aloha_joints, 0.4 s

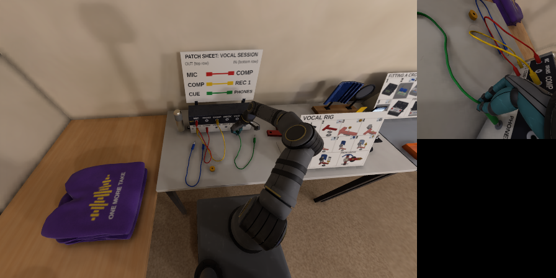R joints 46 61 50 77 -22 54 -98, 554 -73 42, 18 -26 -95, 0 96 -26, 0, tips 13 32 105, 18 41 105, 5 44 106. Torso joints 575. Base. Head -5 52. Camera 13 152 701, 61 -5 -79, -9 -100 0
[0.795, 1.057, 0.864, 1.342, -0.392, 0.945, -1.703, 0.00, 0.013, 0.032, 0.105, 0.018, 0.041, 0.105, 0.005, 0.044, 0.106, 0.575, 0.000, 0.000, 0.000, -0.085, 0.909]

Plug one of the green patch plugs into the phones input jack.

[0.753, 1.095, 0.854, 1.253, -0.396, 0.977, -1.709, 0.00, 0.019, 0.073, 0.078, 0.014, 0.014, 0.088, 0.005, 0.027, 0.096, 0.575, 0.000, 0.000, 0.000, -0.085, 0.909]
